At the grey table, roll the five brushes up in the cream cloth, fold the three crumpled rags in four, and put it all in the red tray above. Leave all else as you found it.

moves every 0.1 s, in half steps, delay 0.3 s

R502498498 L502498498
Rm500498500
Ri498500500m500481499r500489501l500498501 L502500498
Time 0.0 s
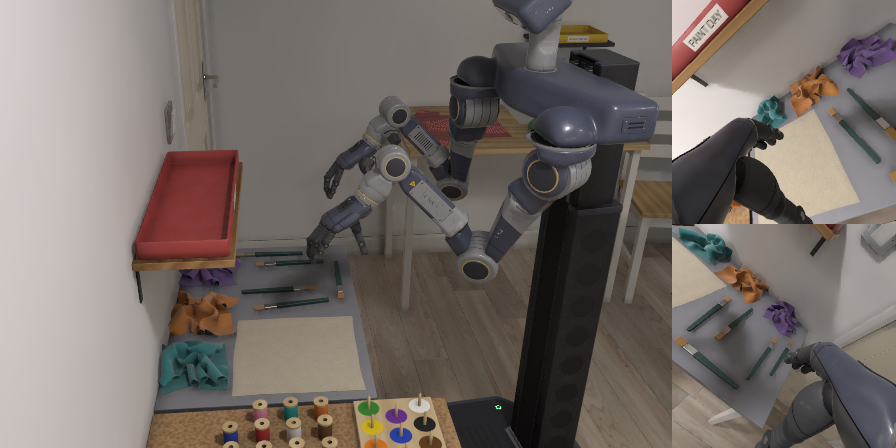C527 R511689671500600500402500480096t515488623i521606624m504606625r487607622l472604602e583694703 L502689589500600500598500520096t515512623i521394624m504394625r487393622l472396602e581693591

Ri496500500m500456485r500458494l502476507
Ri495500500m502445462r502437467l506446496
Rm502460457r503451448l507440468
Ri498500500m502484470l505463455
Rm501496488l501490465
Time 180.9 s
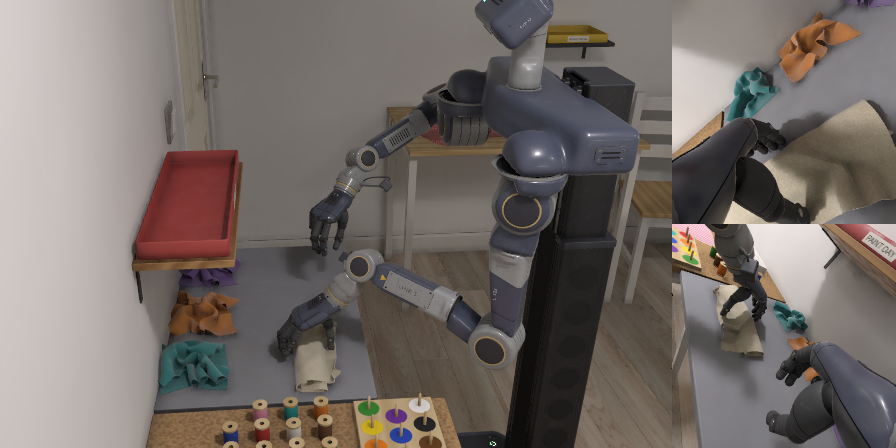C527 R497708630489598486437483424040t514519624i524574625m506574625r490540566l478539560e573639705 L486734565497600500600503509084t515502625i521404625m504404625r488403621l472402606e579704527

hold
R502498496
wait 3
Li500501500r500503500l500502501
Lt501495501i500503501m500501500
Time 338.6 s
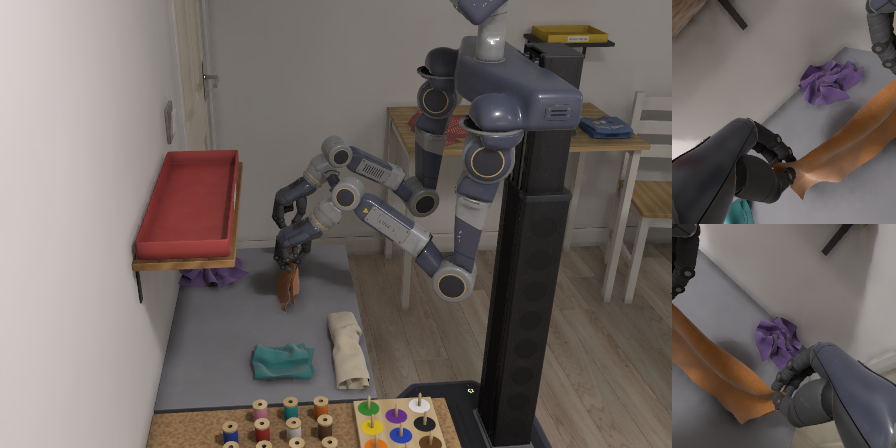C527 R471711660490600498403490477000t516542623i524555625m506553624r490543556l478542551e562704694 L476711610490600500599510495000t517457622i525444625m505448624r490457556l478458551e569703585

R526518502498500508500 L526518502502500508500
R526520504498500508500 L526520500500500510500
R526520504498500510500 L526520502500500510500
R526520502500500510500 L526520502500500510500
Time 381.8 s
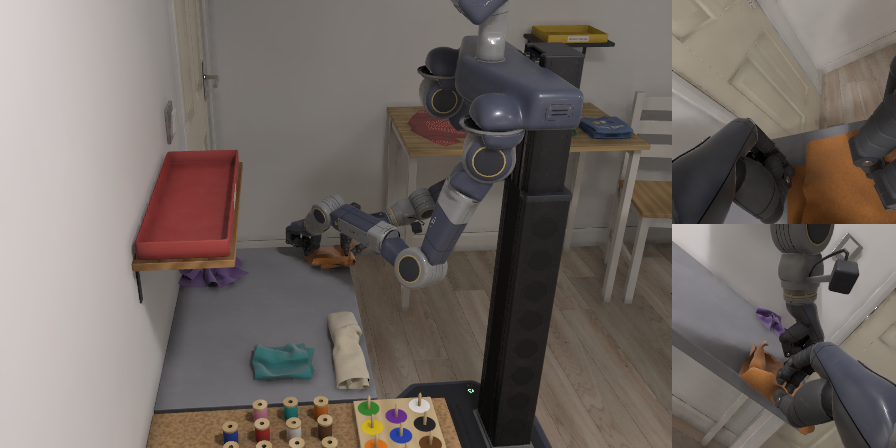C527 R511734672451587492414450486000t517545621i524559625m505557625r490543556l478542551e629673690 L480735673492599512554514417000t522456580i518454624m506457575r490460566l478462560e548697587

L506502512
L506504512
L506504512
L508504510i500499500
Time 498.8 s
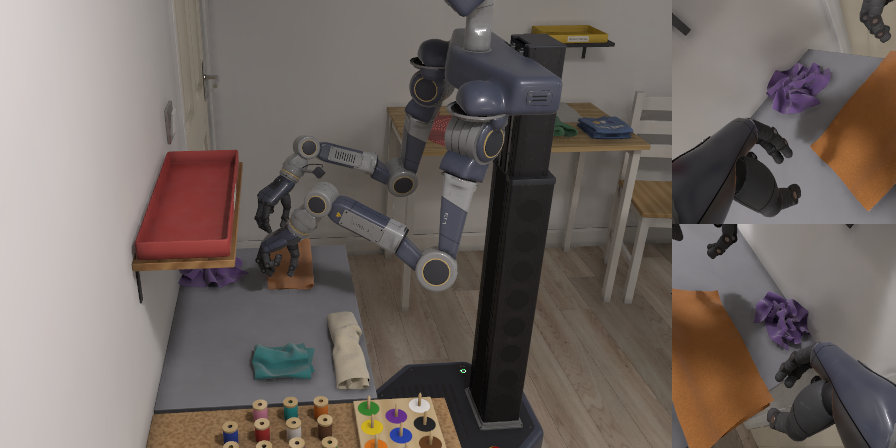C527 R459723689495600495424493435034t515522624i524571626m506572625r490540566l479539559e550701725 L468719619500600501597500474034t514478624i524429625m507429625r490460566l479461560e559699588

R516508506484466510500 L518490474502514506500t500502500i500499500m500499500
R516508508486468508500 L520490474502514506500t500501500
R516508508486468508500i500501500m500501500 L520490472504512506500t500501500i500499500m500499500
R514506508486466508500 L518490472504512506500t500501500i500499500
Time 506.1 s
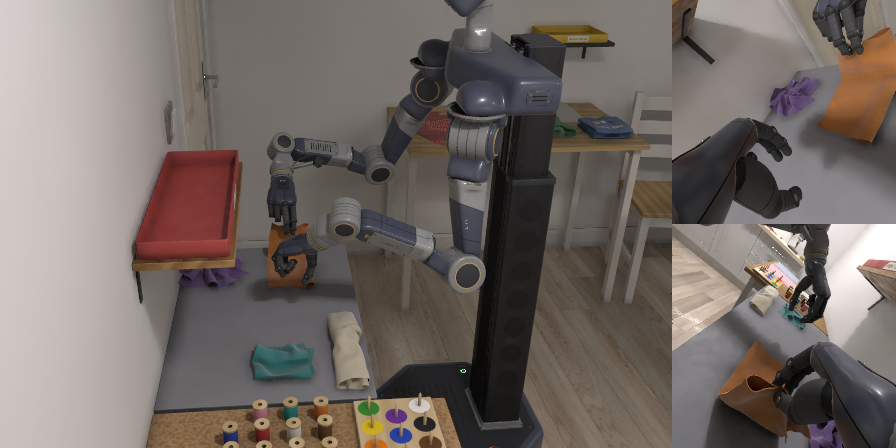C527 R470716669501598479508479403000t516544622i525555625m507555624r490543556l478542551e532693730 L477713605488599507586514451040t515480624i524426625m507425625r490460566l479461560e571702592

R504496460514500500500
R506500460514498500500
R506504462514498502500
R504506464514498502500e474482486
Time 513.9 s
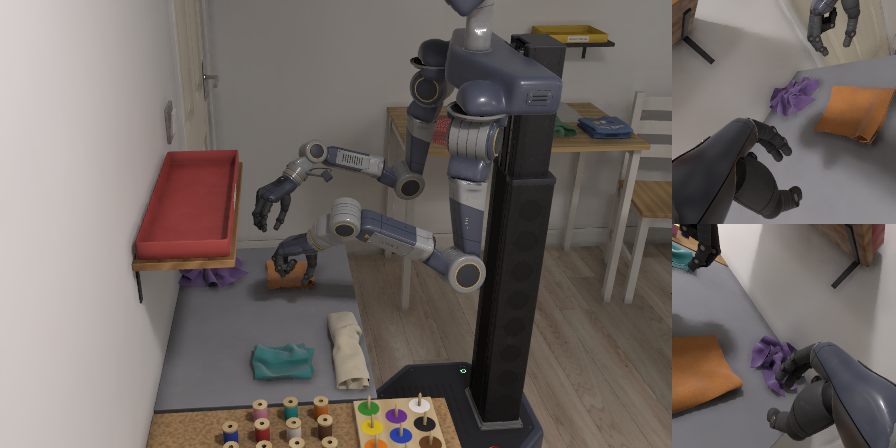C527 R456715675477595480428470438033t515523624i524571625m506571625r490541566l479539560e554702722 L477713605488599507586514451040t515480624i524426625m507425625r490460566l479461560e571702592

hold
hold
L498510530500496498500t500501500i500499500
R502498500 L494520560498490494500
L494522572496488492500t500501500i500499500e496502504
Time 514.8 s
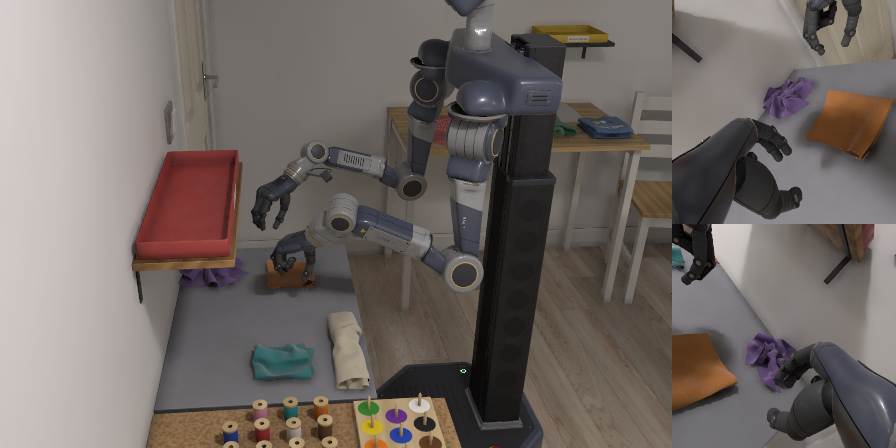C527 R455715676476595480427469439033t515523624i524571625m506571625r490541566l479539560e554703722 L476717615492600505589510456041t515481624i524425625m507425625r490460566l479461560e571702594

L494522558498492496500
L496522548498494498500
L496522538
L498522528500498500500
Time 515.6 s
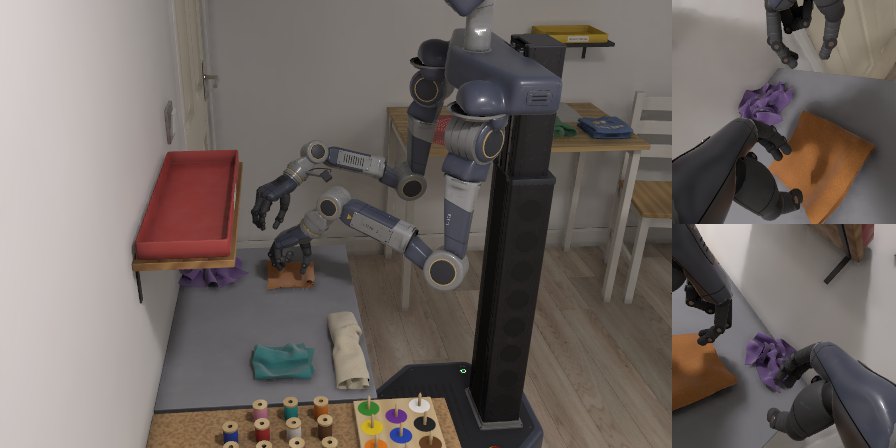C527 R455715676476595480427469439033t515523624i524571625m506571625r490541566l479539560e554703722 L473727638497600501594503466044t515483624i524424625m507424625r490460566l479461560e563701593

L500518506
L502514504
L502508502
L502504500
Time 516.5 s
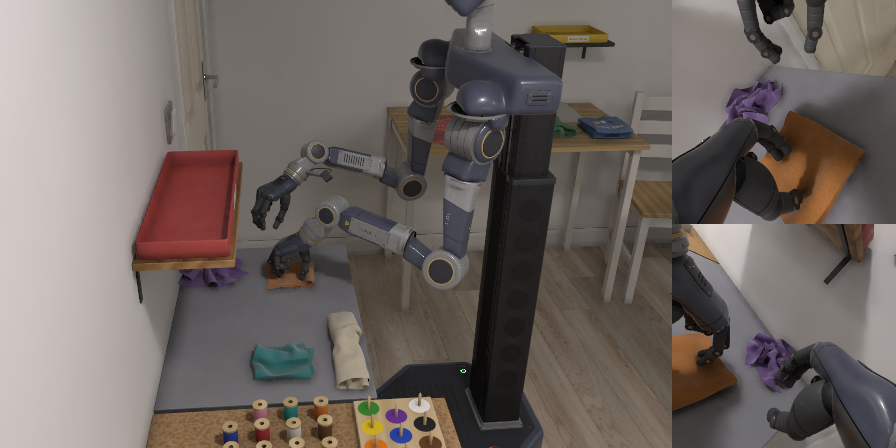C527 R455715676476595480427469439033t515523624i524571625m506571625r490541566l479539560e554703722 L472734642497600501594503466044t514483624i524424625m507424625r490460566l479461560e563702595

L522504470
L522504470t500502501
L522504468t499503501
L522504468
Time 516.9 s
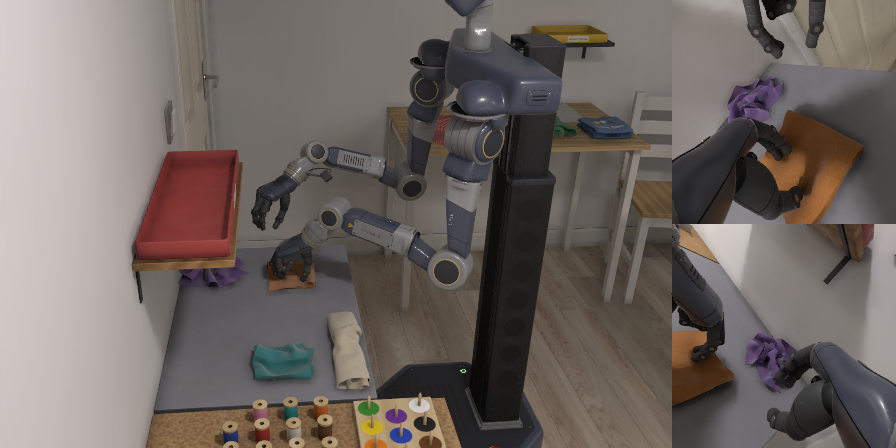C527 R455716676476595480427469439033t515523624i524571625m506571625r490541566l479539560e554703722 L474734640497600501594503466042t516481624i524424625m507424625r490460566l479461560e566702596

L522504470t498505501
L520504470
L522504470t498505501
L522506470t499505500
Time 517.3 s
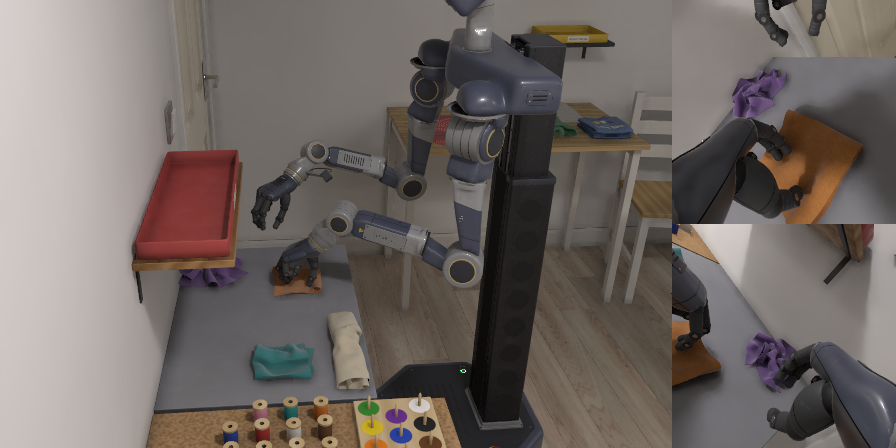C527 R455715676476595480427469439033t515523624i524571625m506571625r490541566l479539560e554703722 L478734633497600501594503466041t516480624i524424625m507424625r490460566l479461560e576704603

L522506468
L522506468t499506500
L522504470
L522504472
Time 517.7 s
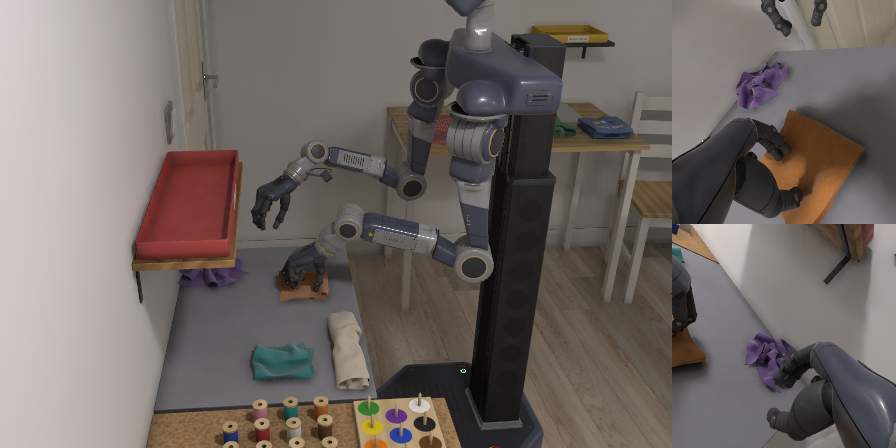C527 R455715676476595480427469439033t515523624i524571625m506571625r490541566l479539560e554703722 L483734627497600501594503466042t515481624i524424625m507424625r490460566l479461560e582704610

L524506476
L528506480
L530504482t499505500
L528504484
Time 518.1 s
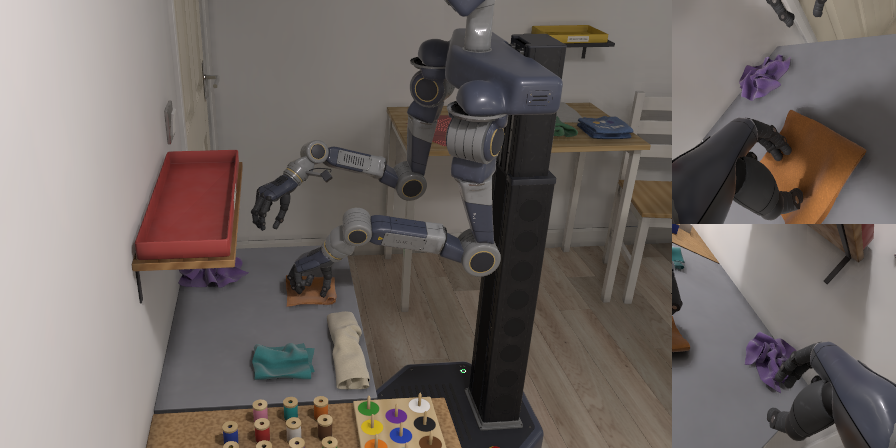C527 R455715676476595480427469439033t515523624i524571625m506571625r490541566l479539560e554703722 L486734622497600501594503466044t515483624i524424625m507424625r490460566l479461560e585703615

L528506484e514490536
L528504484e514490536
L530504484t500504501e514490530
L530504484e514488528
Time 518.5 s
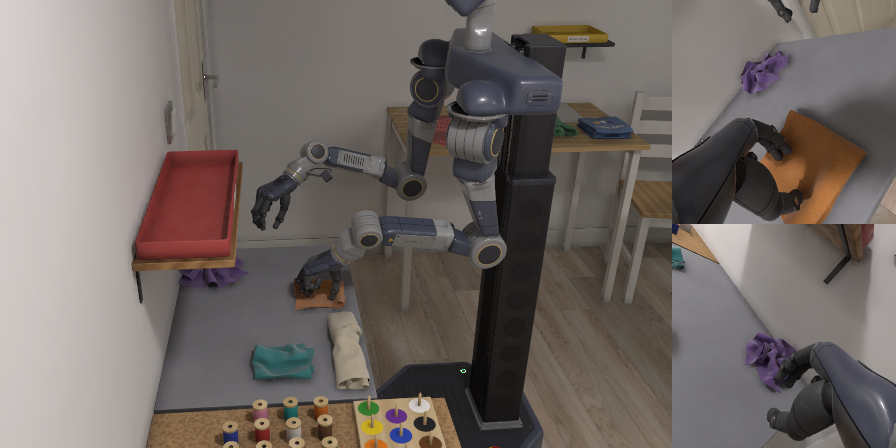C527 R455715676476595480427469439033t515523624i524571625m506571625r490541566l479539560e554703722 L492734618497600501594503466045t514484624i524424625m507424625r490460566l479461560e589702622

L530504484e512488526
L528506484t501504500e512488524
L528506484t501503500e510490522
L528506486e510490522
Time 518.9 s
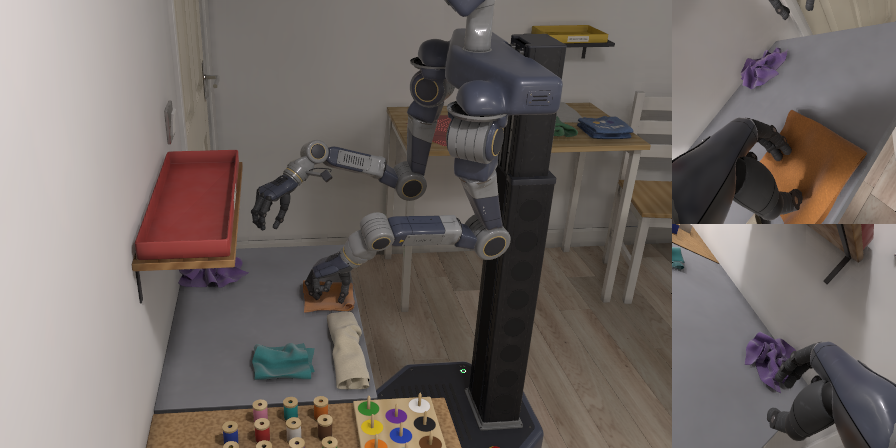C527 R455715676476595480427469439033t515523624i524571625m506571625r490541566l479539560e554703722 L497734615497600501594503466044t514483625i524424625m507424625r490460566l479461560e593699629

L520504490
Lt501504501
hold
hold
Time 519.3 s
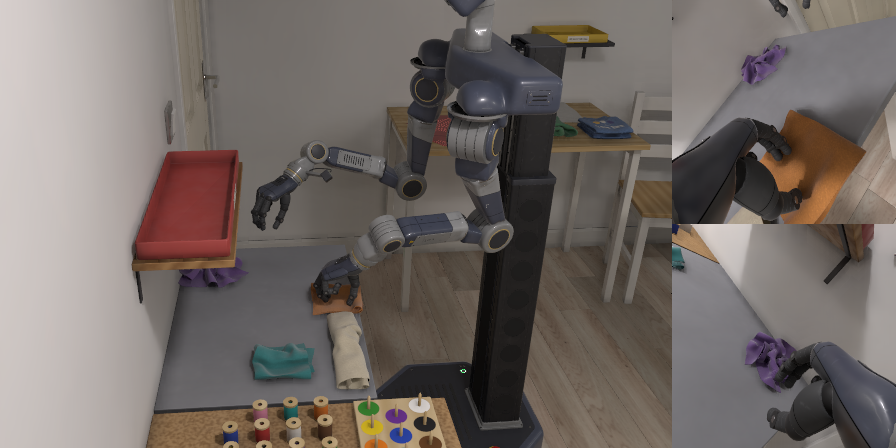C527 R455715676476595480427469439033t515523624i524571625m506571625r490541566l479539560e554703722 L503734613497600501594503466044t514483624i524424625m507424625r490460566l479461560e595697634

L502496498
L500488498t501504500
L496480496t501503500
L492476492502500502500t500499499
L484472488502500504500t500497500
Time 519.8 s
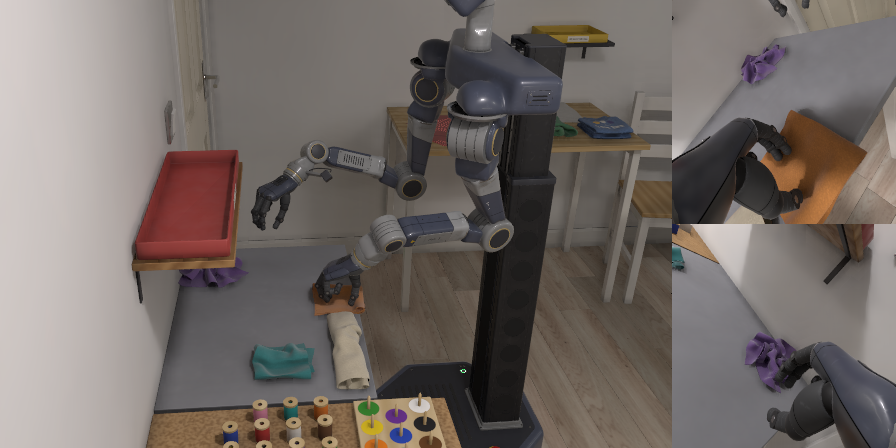C527 R455715676476595480427469439033t515523624i524571625m506571625r490541566l479539560e554703722 L503734612497600501594503466046t515485625i524424625m507424625r490460566l479461560e595697633

L478470482502500506500
L472466476502500508500
L470466472504500510500
L468466472504500510500
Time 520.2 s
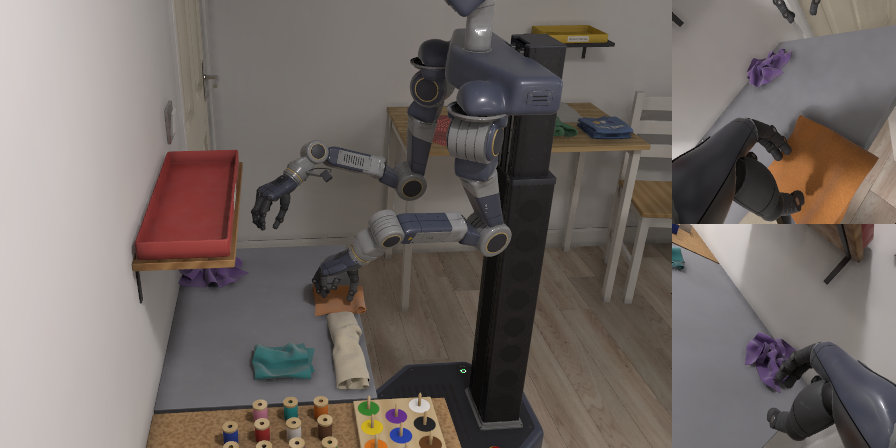C527 R455715676476595480427469439033t515523624i524571625m506571625r490541566l479539560e554703722 L501729611496600502594504466046t515485624i524424625m507424625r490460566l479461560e593699630

L468466472504500510500
L468466474504500510500
L470470476504500508500
L482480484502500506500
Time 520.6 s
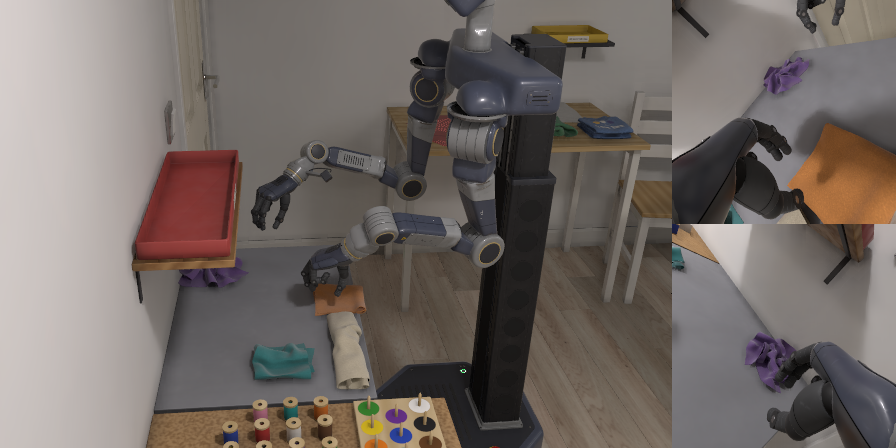C527 R455715676476595480427469439033t515523624i524571625m506571625r490541566l479539560e554703722 L494722605490599504594511466044t516483625i524424625m507424625r490460566l479461560e587702621

hold
hold
hold
Lt504497500i500496500m500499500
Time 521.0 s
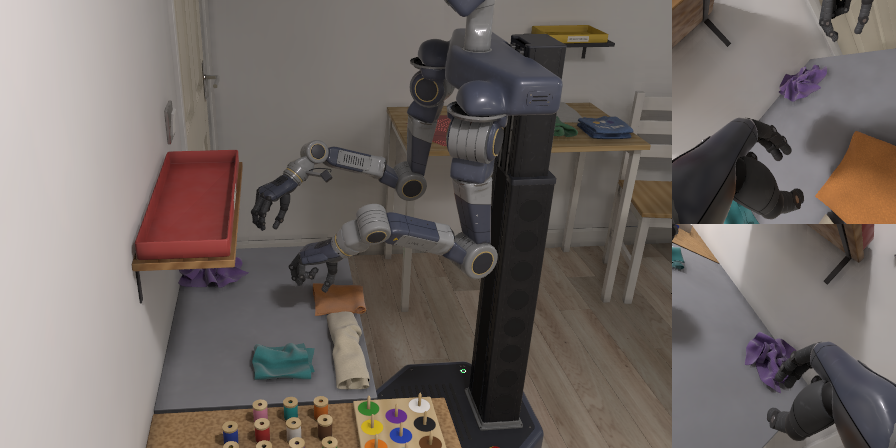C527 R455715676476595480427469439033t515523624i524571625m506571625r490541566l479539560e554703722 L487716600484599506593517466044t516483625i524424625m507424625r490460566l479461560e581704613

Lt528485498i501481499m500487503r500500505l500500501
Lt548462486i502460492m499462501r498491535l500500514
Lt547443469i502443476m498442489r494449554l492480539
Lt519435457i502455474m498447480r492405529l483437537
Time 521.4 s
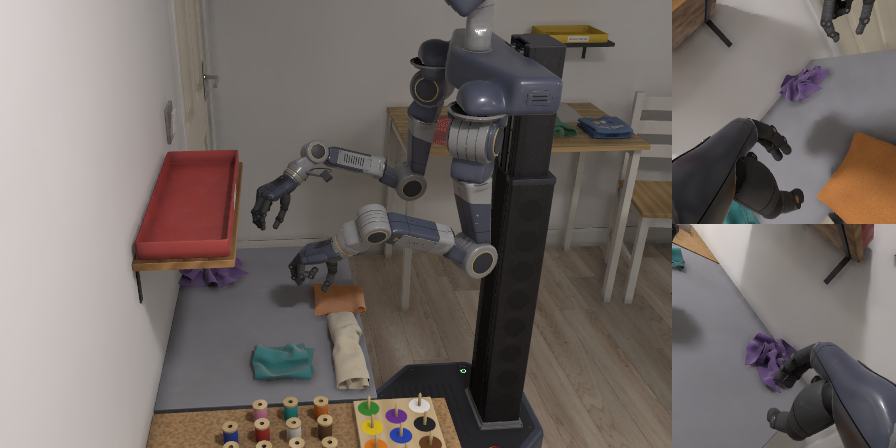C527 R455715676476595480427469439033t515523624i524571625m506571625r490541566l479539560e554703722 L487716600484598506593518467044t519482625i524421625m507423625r490460566l479461560e582704613

Lt493448462i501477482m498463478r493413499l478423512
Lt484472480i500492492m499482486r499452482l487442488
Lt489492496i498501501m500494495r501487491l498483490
Lt497507507i493523519m499522514r502506504l501496496
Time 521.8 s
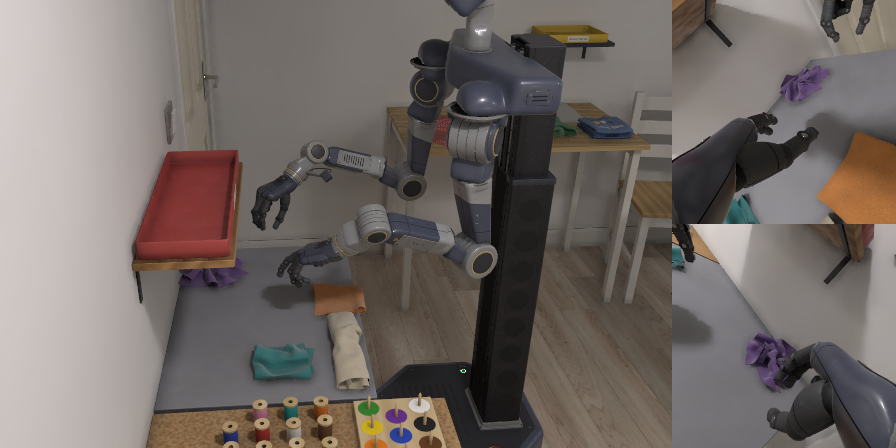C527 R455715676476595480427469439033t515523624i524571625m506571625r490541566l479539560e554703722 L487716601484598506593518467045t574426595i526365606m505366618r483410622l471439601e582704613

Lt494521512i490555529m499573518r503546516l502518510
Lt484534511i493580522m501599484r506586495l511558506
Lt471542500i497565507m503576455r506582458l517574478
Lt473535494m502533456r504546452l513552458
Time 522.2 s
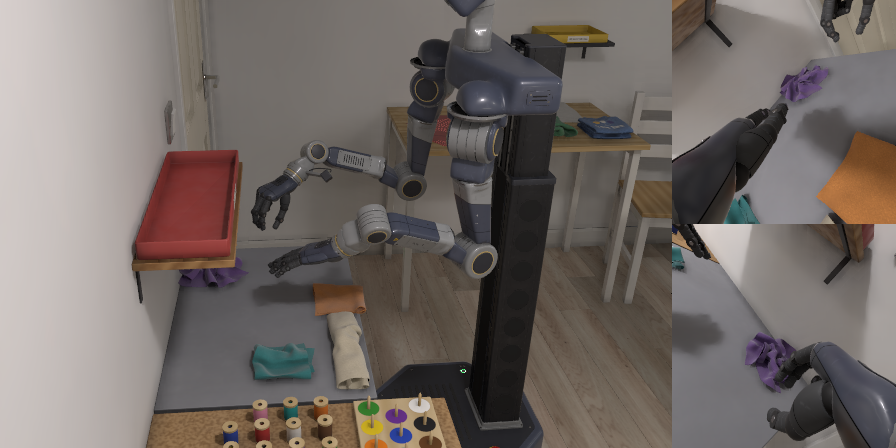C527 R455715676476595480427469439033t515523624i524571625m506571625r490541566l479539560e554703722 L487716600483598506593518467026t558400579i524364605m504354610r483364606l459385593e582704613

Lt482523493i500510498l509517464
Lt490510495i500503499m500501493
Lt493504497r500500494l501500495
Rt505501500i500505500m500501500 Lt497502498i501503499l500500498
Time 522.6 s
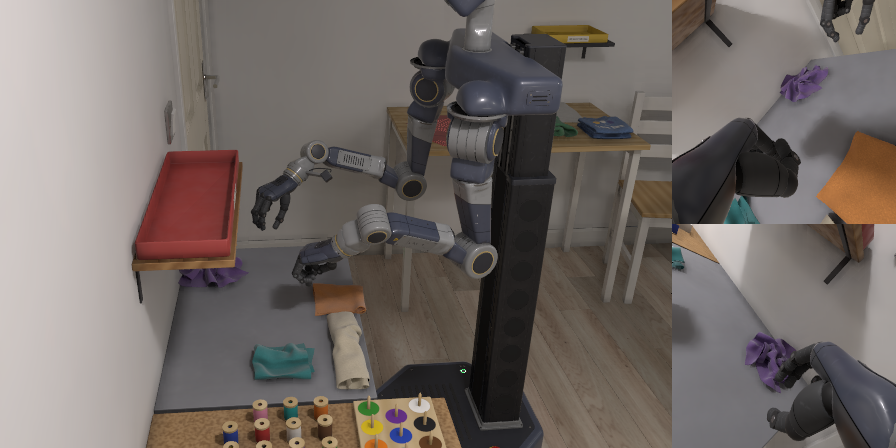C527 R455715676476595480427469439033t515523624i524571625m506571625r490541566l479539560e554703722 L487716600484598506593518467000t532444585i517448626m506455581r489459578l475460575e582704613

Rt528513498i501523500m500512503r500498505l500500501
Rt547535486i502545492m500542501r498509534l500500514
Rt546553469i503560475m499562490r494551553l492521540
Rt520561457i501544476m498558480r493595530l483563537
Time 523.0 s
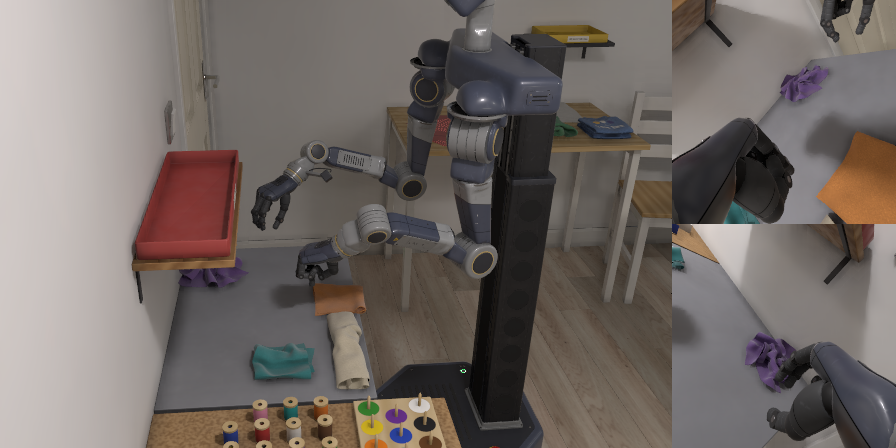C527 R455715676476595480427469439035t518523625i524574626m506572626r490540566l479539560e554703722 L487716600484598506593518467000t522456581i518453624m506456575r490460567l478461560e582704613

Rt495549462i500521485m498539477r494587499l481580509
Rt489527478i500509491r499548482l487559486
Rt493508495i499501499m500505495r500513491l496522486
Rt498492507i494480517m499480514r501494504
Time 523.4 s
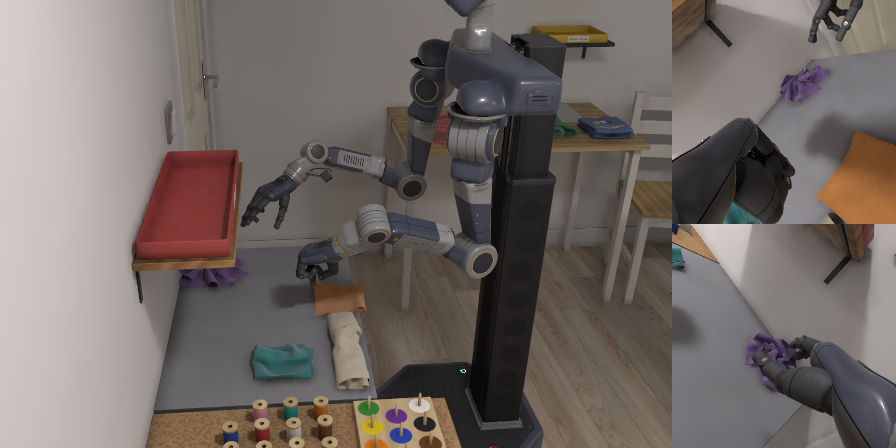C527 R455715676476595480427469439044t572575596i527634606m505633618r484591622l471562601e554703722 L487716600484598506593518467000t521456581i518454624m506456575r490460566l478461560e582704613

Rt493478513i490445529m499432519r502455517l502481512
Rt481465511i493420522m501402486r506414496l512440510
Rt469458501i497431506m503421457r507417459l518424481
Rt471464495m502464457r504453451l514445462
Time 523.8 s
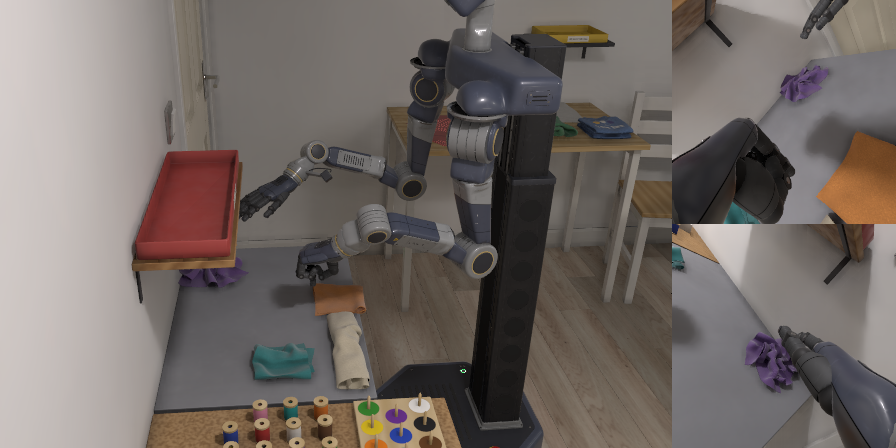C527 R455715676476595480427469439021t560597581i522629611m504637616r483632609l459618590e554703722 L487716600484598506593518467000t521456581i518454624m506456575r490460566l478461560e582704613

Rt480478493m501493480l509481466
Rt493492496i501494498m500499495r500499491
Rt497498497m500500495r500500494l501499494
R494502498t498498498l500500496 L490502516500502502500
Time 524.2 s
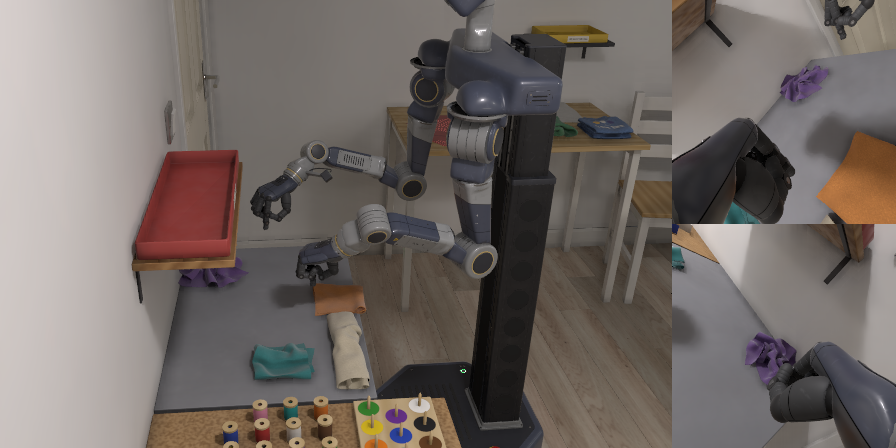C527 R455715676476595480427469439000t528550585i517551625m506544581r490540574l477539571e554703722 L487716600484598506593518467000t521456581i518454624m506456575r490460566l478461560e582704613

R480508496l500501497 L468508540502506504500
R472510496498498502500 L450512558502510506500i499498501
R468510496 L446512562502510508500
R468512496 L448512564504510508500
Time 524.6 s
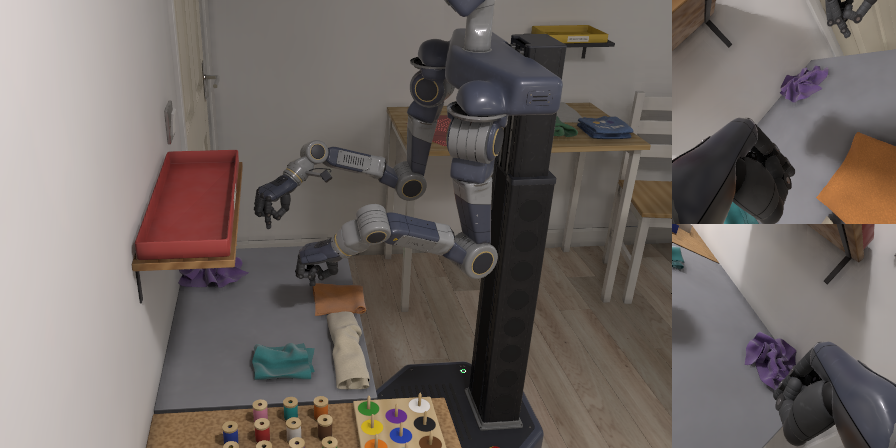C527 R454716675476595480427469439000t522545580i518546624m506544575r490540567l478538561e552702723 L485716603483598507592519466000t521456581i518454624m506456575r490460566l478461560e581704611

R470510494500500502500 L448512564504510508500
R470510494 L448510564504508508500
R470510496498500502500 L446510564504508508500
R470512496 L446512562504510508500e452490456
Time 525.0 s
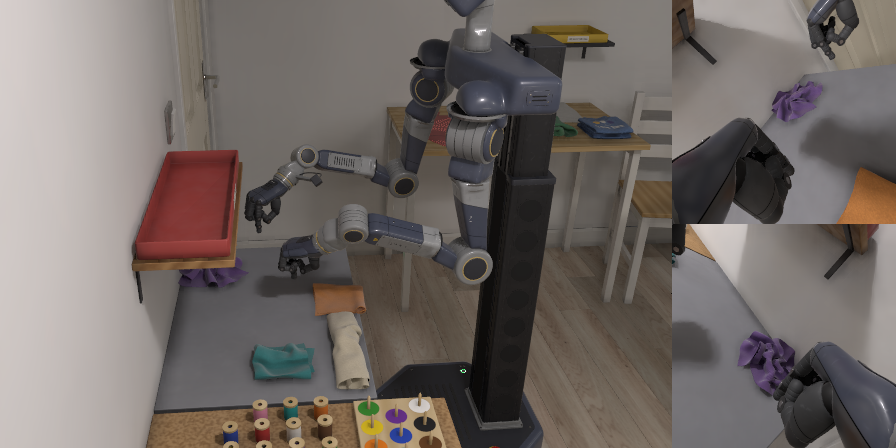C527 R447719674476595479428468438000t521544580i518546624m506544575r490540566l477539560e546701724 L473719617479597510588523459000t521456581i517452625m506456575r490460566l478461560e576704603

R472512496498500502500 L448512564504510508500
R474512494 L448512560504510508500
R474512494500498502500 L452512556504508508500
R478514494 L456514546504506508500
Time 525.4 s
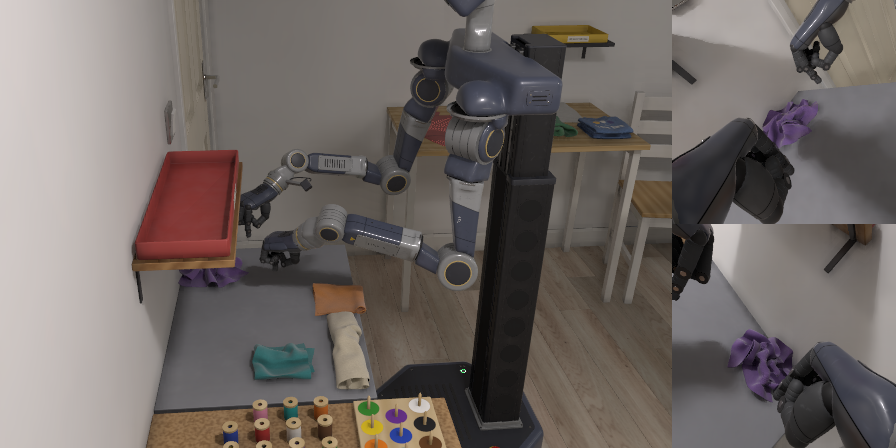C527 R440722673475594478428467439000t521544580i518546624m506544575r490540566l477539560e541698725 L461722631475596514584528453000t521456581i517452625m506456575r490460566l478461560e565702594

R484518494500500502500 L462516538
R486520494 L468520528
R488520492 L472522520
R490520492 L474522516
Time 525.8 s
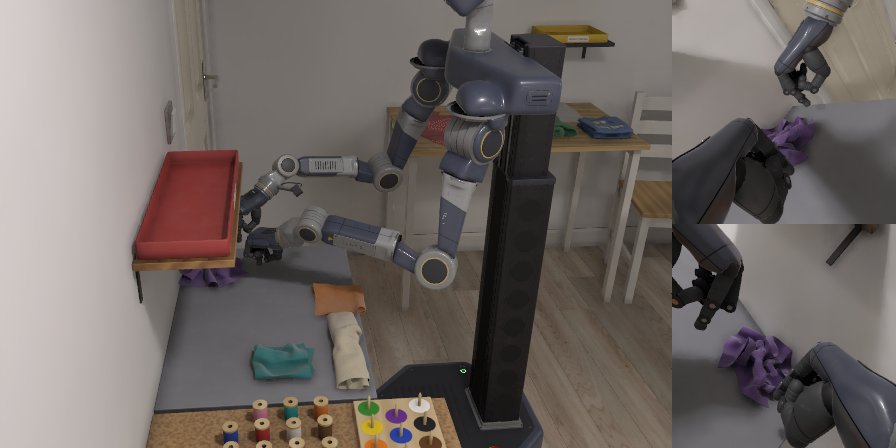C527 R435725672475594478429467438000t521544580i518546624m506544575r490540566l477539560e537697725 L451725641472594518580533450000t521456581i517452625m506456575r490460566l478461560e556699591

R490522492 L474520516
R494518494e488494504 L480516512
hold
hold
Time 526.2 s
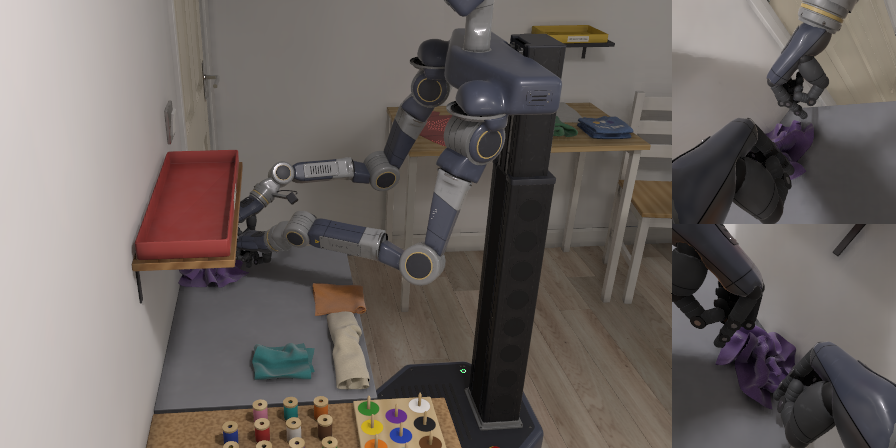C527 R431730670474594478429466438000t521544580i518546624m506544575r490540566l477539560e534696724 L443731647472594518579534449000t521456581i517452625m506456575r490460566l478461560e547696591

hold
R502498500
R500504500 L500504500
R502512502 L500514500
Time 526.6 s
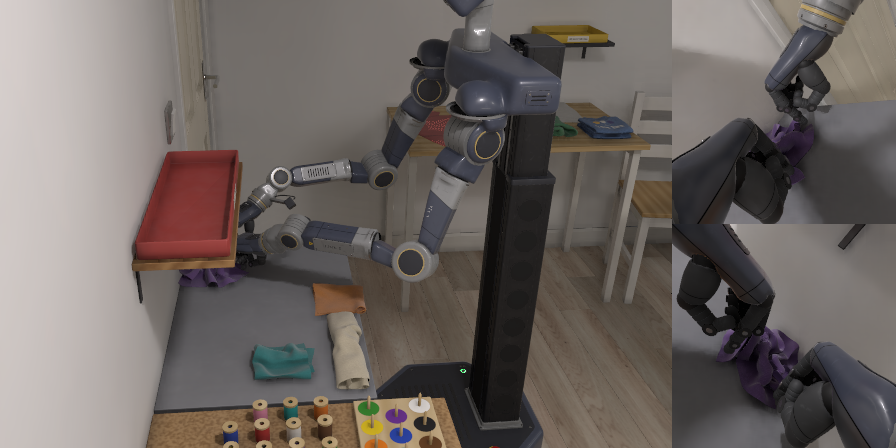C527 R430732669474594478429466438000t521544580i518546624m506544575r490540566l477539560e533695725 L441732648472594518579534450000t521456581i517452625m506456575r490460566l478461560e546696591

R504514502 L502516500
R504512502 L504510500
R502508500 L504506500
R502506500 L502506500500502500500
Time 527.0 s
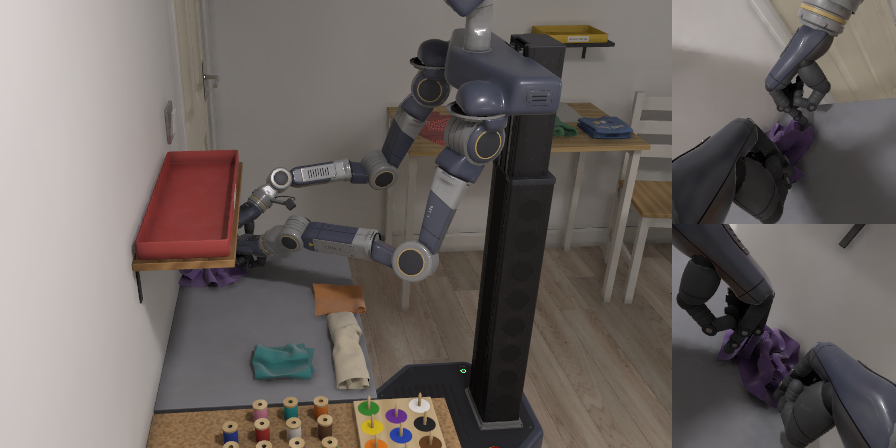C527 R430733669474594478429466438000t521544580i518546624m506544575r490540566l477539560e533695725 L441734648471594518579534450000t521456581i517452625m506456575r490460566l478461560e546696591

R502504500 L502506500
hold
hold
hold
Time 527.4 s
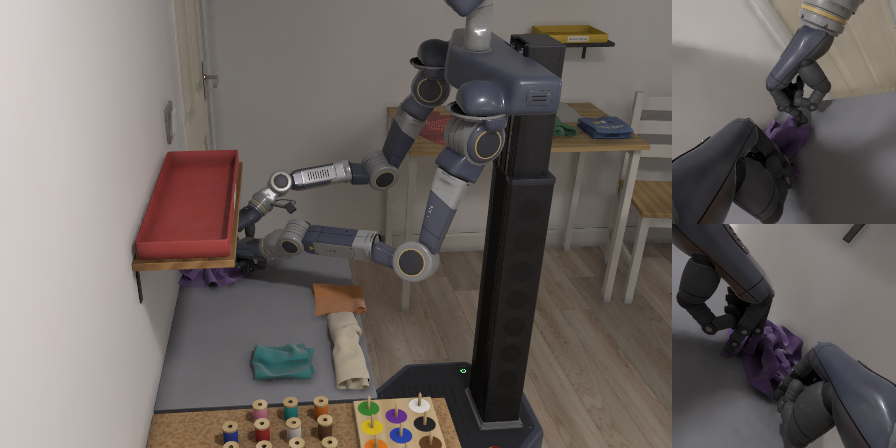C527 R430736670474594478429466438000t521544580i518546624m506544575r490540566l477539560e533695725 L441736648471594519579534449000t521456581i517452625m506456575r490460566l478461560e546696591

R512500506 L510504494
R524500514 L518504488
R528500518 L522504486
R528500516 L524504486i501503499
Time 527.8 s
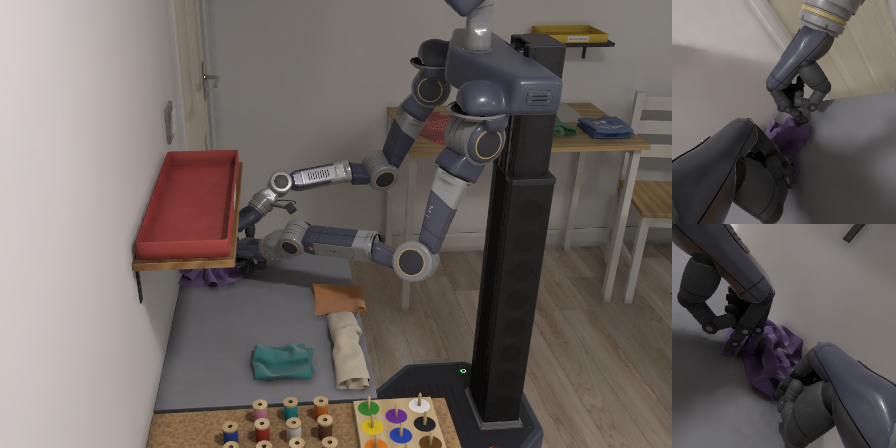C527 R431736670474594478429466438000t521544580i518547624m506544575r490540566l477539560e534696725 L441736647471594519579534449000t521456581i517451625m506456575r490460566l478461560e547696591

R528500516 L524504486
R528500516 L522504486i501504499
R528500516 L524504488500498498500
R528500516500502498500 L524502488
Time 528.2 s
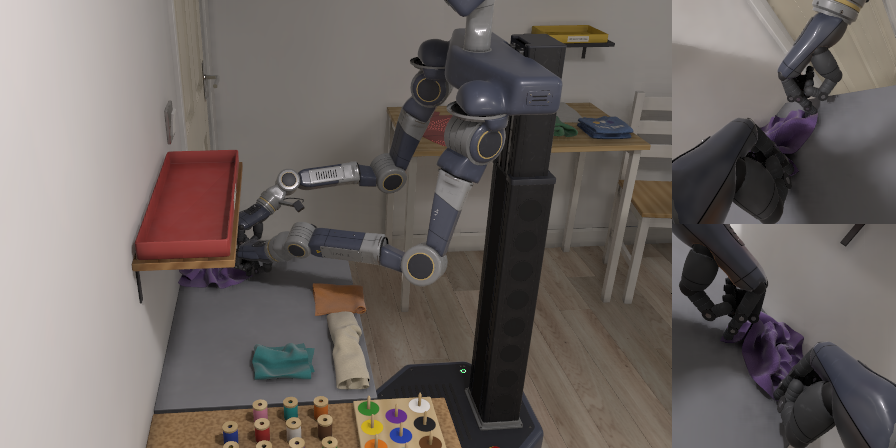C527 R436736673474594478429466438000t521544580i517547624m506544575r490540566l477539560e539698725 L445736645471594519579535449000t521456581i517450625m506456575r490460566l478461560e551698591

R530500514502504496500i500498499 L526502488498496496500i500504499
R530500512504506496500i500497499 L528504488496494494500
R532500508504506494500i501496499 L528504488496492494500
R532500508504508494500i501496498 L530504488496490492500
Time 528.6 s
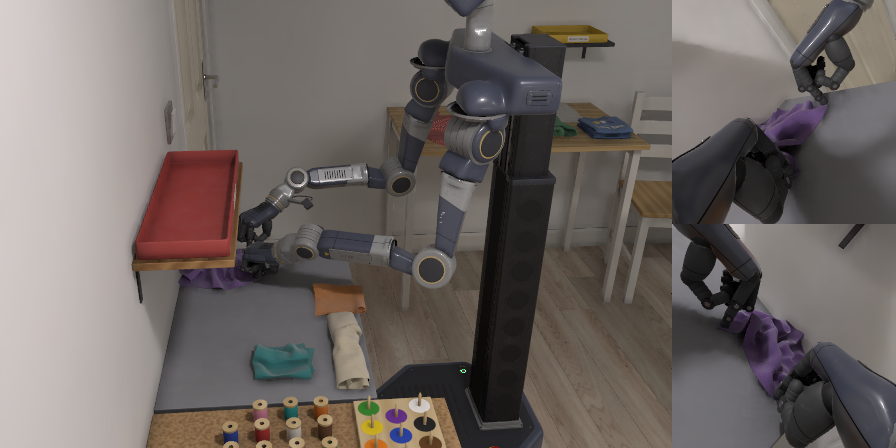C527 R442736677474594478428466439000t521544580i517547624m506544575r490540566l477539560e546700725 L450736642471594519580534450000t521456581i518452625m506456575r490460566l478461560e556700592

R532500508504508494500i500498499 L530504488496490492500
R534500508504508494500 L530504488496490492500
R534500508504508492500i500498499 L530504488496490492500
R532500508506508492500 L530504490494490492500i499500500
